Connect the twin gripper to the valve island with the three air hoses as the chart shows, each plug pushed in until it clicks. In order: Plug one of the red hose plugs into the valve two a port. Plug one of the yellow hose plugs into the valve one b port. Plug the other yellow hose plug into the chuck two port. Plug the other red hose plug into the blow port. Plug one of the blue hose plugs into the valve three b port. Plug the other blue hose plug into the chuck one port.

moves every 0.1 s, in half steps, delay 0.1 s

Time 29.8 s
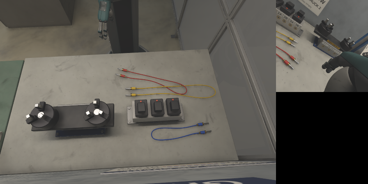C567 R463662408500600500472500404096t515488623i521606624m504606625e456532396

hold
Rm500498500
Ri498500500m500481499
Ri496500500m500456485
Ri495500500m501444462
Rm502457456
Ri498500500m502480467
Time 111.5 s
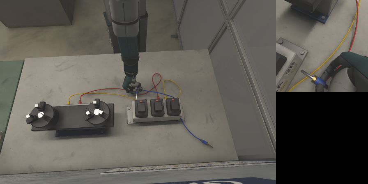C567 R502702334559575472421562500003t519534607i518557608m507545562e494558344

R498500494497490503500
R499500496
hold
hold
R500500494500498500500
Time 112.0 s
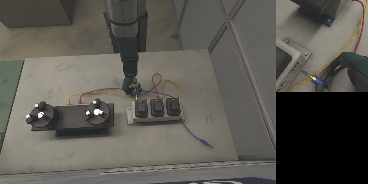C567 R502703333560576474421560493003t519534607i518557608m507545562e494558344

R500500485
R500500484
R500500484
R500498484
R502498483
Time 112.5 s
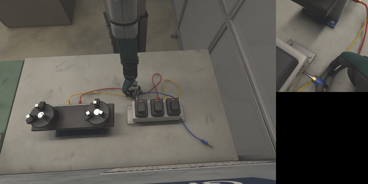C567 R502703329560576475420560493003t519534607i518557608m507545562e494558344

R502500485
R502500483t501512494i502489494m500500501
R503500479t502514493i503487492
R502498477t502516491i503485490
R503498481t503518490i504483489
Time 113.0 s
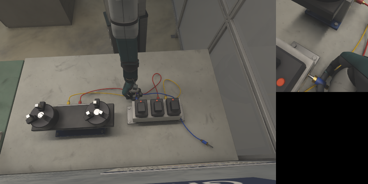C567 R502703326560576475421560493002t518534606i518558608m507545562e494558344

R504498476t503519489i504482488
R503500472t503520489i504481487
R502498468t503520488
R504498468
R504498474
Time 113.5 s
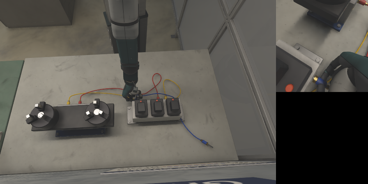C567 R502703323560576475421561493002t517535606i518558608m507545563e494558344

hold
hold
R502500485
R501500489
R501500496
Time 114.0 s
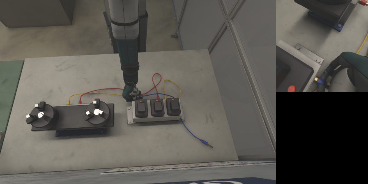C567 R502703323560576475421561494002t517535605i518558608m507545563e494558344

R500500500
R500500500500500500500
R501500498
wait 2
Rt501511495i502489495
R500500500t500501500i500499500
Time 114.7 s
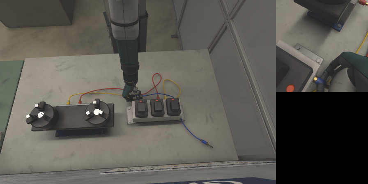C567 R502703323560576475421561494002t518535606i518558608m507545563e494558344

Rt500498500i500502500
R501500502t500496501i500504499
Rt500496499i500503499
hold
Rt500500499i500502500m500499502
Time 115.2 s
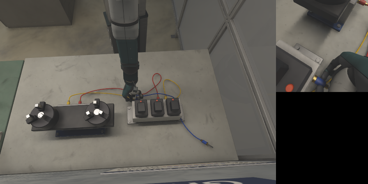C567 R502702323560576475421560493008t518531606i518562607m507545563e494558344

Rm500498506
Rt500500501m500498507
R495494503500502500500m500499507
R490486509m500500506
R485476512500504500500
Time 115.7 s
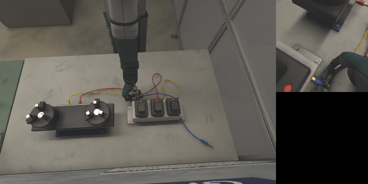C567 R502702324560576474421560494008t518530606i518563608m507543570e494557344

R484468517500506500500
R487458522m500500501
R493454529i499500500
R497456530
R498464525
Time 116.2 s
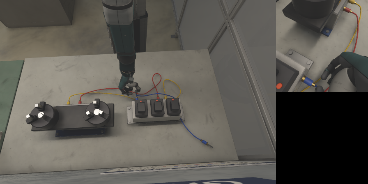C567 R498691330559576472420560496008t518530606i518563607m507543574e491548347

R500480515
hold
hold
R502500499
R500500500500502500500
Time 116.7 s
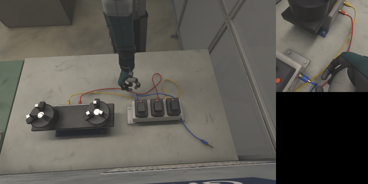C567 R498688332559576473420560496008t518530606i518563608m507543574e491543349

R500500500
R500504500
R500518500e500518500
R500534500e500534500
R500544500e500544500
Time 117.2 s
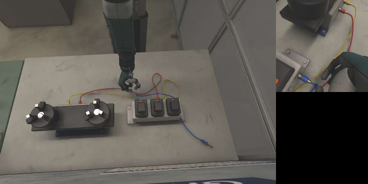C567 R498690332559576472420560497008t518530606i518563608m507543574e491545348

R500546500e500546500
R500540500e501540502
R500524500e501524502
hold
hold
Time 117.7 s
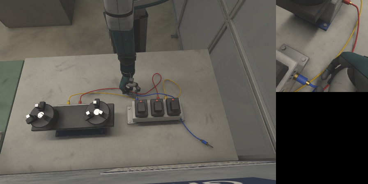C567 R498700332559576472420560497008t518530606i518563608m507543574e491555349

R500502500
hold
hold
R500470500498496501500t500497500i500503500
R500438500497490503500
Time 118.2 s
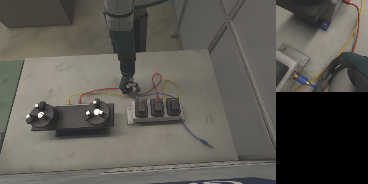C567 R498699332559576472420560496008t518530606i518564608m507543574e491555349

R500414500495488503500
R504402499495486503500
R517396487493478506500
R536402472491470506500
R566432452491462506500
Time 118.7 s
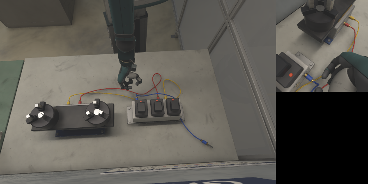C567 R500674331560577477420556480013t518527606i518566608m507543574e492534361

R589466436491458506500
R601488426491458506500
R602498424491460504500
R603500426491464504500
R603500428491466504500
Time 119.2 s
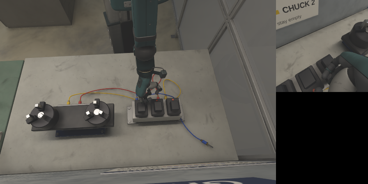C567 R523667313561579494431549447013t518527606i518566608m507543574e504529366

R603500428489466505500
R603500428489468505500
R601500428489470505500
R601500426489470505500
R601504426489472505500
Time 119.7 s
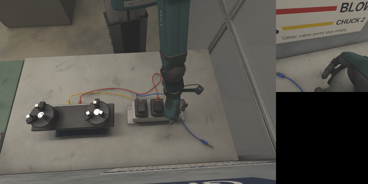C567 R551667294557582505449540424013t518527606i518566608m507543574e516539361

R596512432488472503500
R582542441486472504500
R563576455485474506500
R536602472485478504500
R515612488486484504500
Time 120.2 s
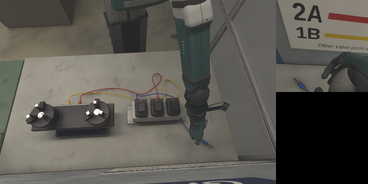C567 R572679278550586510469529409013t518527606i518566608m507543574e527558355

R515602488488484503500
R524582481488484503500
R531556475488486503500
R533532475492488502500
R521514484496494501500
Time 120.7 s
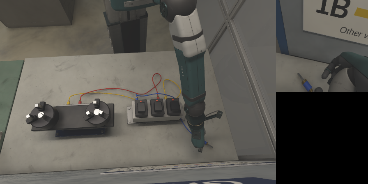C567 R579700273545589509482519403013t518527606i518566608m507543574e531582351

hold
hold
R498502499
hold
hold
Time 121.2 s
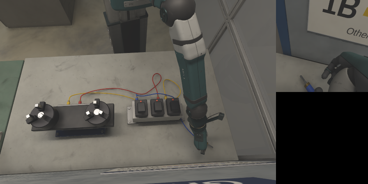C567 R581701272544589509484518403013t518527606i518566608m507543574e532587351

R509516504500498500500
R518532506500496500500
R520538505
R516534504500498500500
R509528502
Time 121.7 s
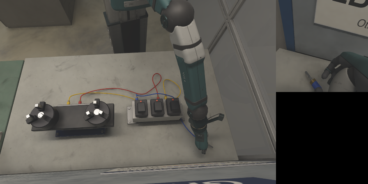C567 R584706273544589510485518403013t518527606i518566608m507543574e533594352

R502524501
R500522500
R500518500t500505500i500495500
R500512500
hold
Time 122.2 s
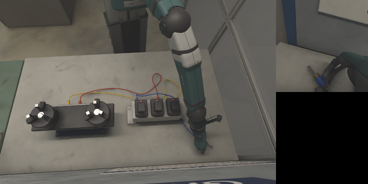C567 R585713273544589510486518403010t518529606i518564607m507543574e533602353

Ri501496501
R501504502500500500500t500502500i501496501
R501504502t500500499i500497499
Rt501509495i501491495m500500498
Rt502516491i503485490m500500497
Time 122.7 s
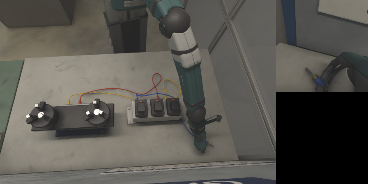C567 R585713273544589509486517403005t517531606i518560608m507543574e533602353

Rt502518489i503484489m500500497
Rt503519491i504482489m500500497
Rm500500497
Rt504518491m500500497
R501494502t504518490m500500497
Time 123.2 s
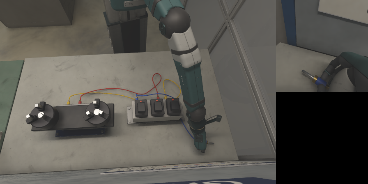C567 R585713273544589509486517403001t516535605i519558607m507543569e533602353

R501480502i504482488m500500497
R501458502t504516491i504483489m500500497
R500444506t504512494i503487492m500500497
R498438517500498500500t503508496i502490494m500500497
R498442533m500501498
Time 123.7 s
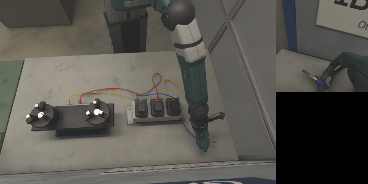C567 R585704274544589509486517402001t517535606i518558608m507543564e533592352

R498452556502496501500t503511495i502489493
R496464580504496501500t503513494i503487492m500502499
R494472595504494501500t503515492i503485490
R493476601504494501500t504517491i504483489
R496478602504492501500t504519489i504482487
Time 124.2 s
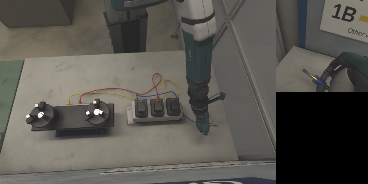C567 R583693293544589512490519402002t517534606i519558608m507545562e535570355

R497480606504492501500
R496480604504492501500t504520489i504480487
R496480604505490503500
R494480605505490503500
R490480604504492501500
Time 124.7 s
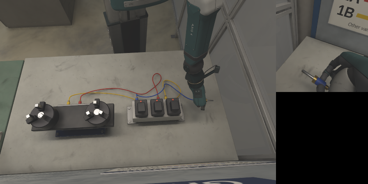C567 R580687321542589518497522402002t517534606i519558608m507545562e539554363

R476480597504494501500
R455482588505498503500
R431488568504506501500
R412492544504514501500
R401496526504520501500
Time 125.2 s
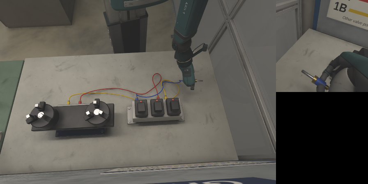C567 R567682343541589521496524403002t517534606i519558608m507545562e538543369

R396498513504524501500
R394500507504526501500
R394500505502528501500
R392500505502530501500
R390500506502532501500
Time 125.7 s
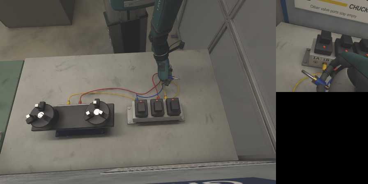C567 R540682346545588513473527408002t517534606i519558608m507545562e524541363

R390498506502532501500
R390498506502534501500t505520489i504481485
R390500506502536501500
R387502503502538501500
R388504500502540499500
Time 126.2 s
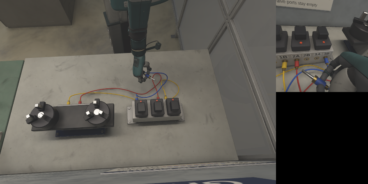C567 R514681348547588502448529420002t517534606i519558608m507545562e504541357

R387506496502540499500
R388510492504538501500
R389512487504536501500
R388514484502534499500
R388514482502534499500
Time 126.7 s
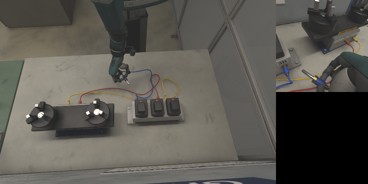C567 R483683345546588486422532446002t517534606i519558608m507545562e479542357

R390514481502532499500
R390514483502530499500
R390516483502526499500
R393516485502524499500
R408522481500520500500
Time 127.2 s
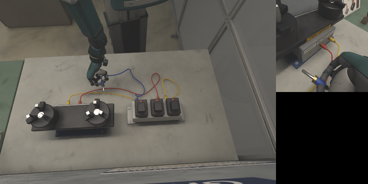C567 R455688339542588476411534471002t517534606i519558608m507545562e459544362

R428530479500514500500
R455542477
R476550473
R492550475500498500500
R497540480
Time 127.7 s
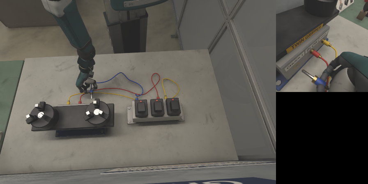C567 R442698332540587473409535478002t517534606i519558608m507545562e451554362

R499524490500498500500
R499508496t506518491i504482486
Rt506514494i503485489
Rt505510496i502489492m500500499
Rt504509497i502490493
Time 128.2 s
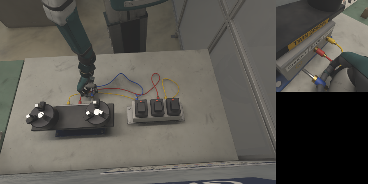C567 R442703330540587473409535477003t518534606i519557608m507545562e450560360

Rm499500500
Rm500500501
hold
R500500500502498499500
R499500496506494498500
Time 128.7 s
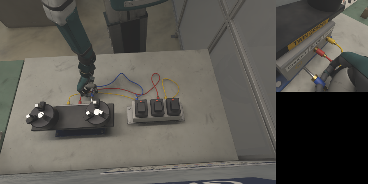C567 R442703330540588474409535477003t520533607i519558608m507545562e450560360

R498500494508492498500
R498500494508492498500
R499498496
R499498498502498499500t499511494i502490494
hold
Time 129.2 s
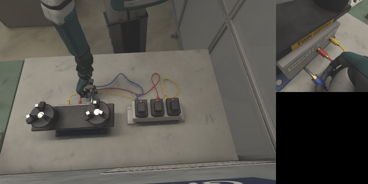C567 R442703329543588480411537475003t520533607i519558608m507545562e451559360

hold
hold
hold
R500500500503504495500
R500500500506510492500
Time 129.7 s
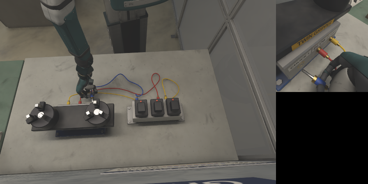C567 R442703329543588481411538475003t517534606i519558608m507545562e451559360

R499500498506514490500
R502500499508516490500
R502500499508514490500
R500500500506510492500
R500500500503506497500
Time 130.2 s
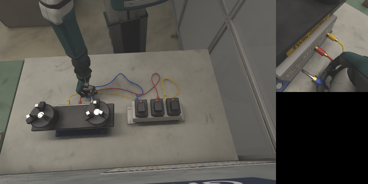C567 R442703329548585481413547489003t517534606i519558608m507545562e451558360

hold
hold
R500500494500502500500
R501500487501502498500
R502498483
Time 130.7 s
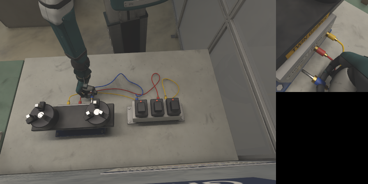C567 R442703328549585480413548491003t517534606i519558608m507545562e451558360

R502498483
R500500485t502511495i502489494
R501500487
R500500492t502513493i502487492
Rt502516492i501484490
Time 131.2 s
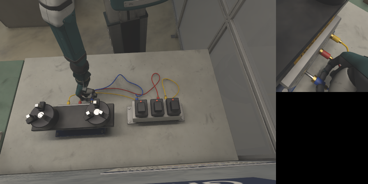C567 R443703325550584481413549492003t518534606i521558609m507545562e452559359

R501500496500500500500t502518490i502483488
Rt503520488i504481487
Rt504522487i505480486
R499500498498500501500t504520488i504481487
R499500498494504502500t504521487i504479485
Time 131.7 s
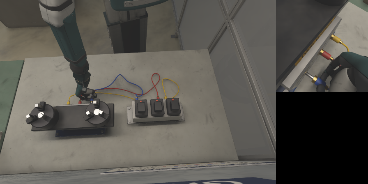C567 R443703324550584480413549492002t516534606i518558609m507545562e452559359

R501500498488510503500
R501500496485512504500
R500498494485514504500
R500498494483514505500
R500498494483514505500
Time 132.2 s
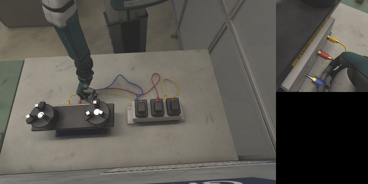C567 R443703324545583466411546496002t516535606i519558609m507545562e452560358

R501500496482514503500
R500500494482514503500
R500498494482514501500
R498498494482514501500
R500498494488510501500
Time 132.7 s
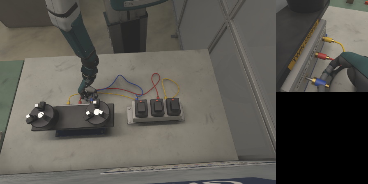C567 R443703322537577448410544500002t515535606i519558609m507545562e452563357

R500498492494504500500t504516491i503483489
Rt502506498i501494497
Rt500499500i500501500
Rt500497500i500503500
Rt500495500i499505500
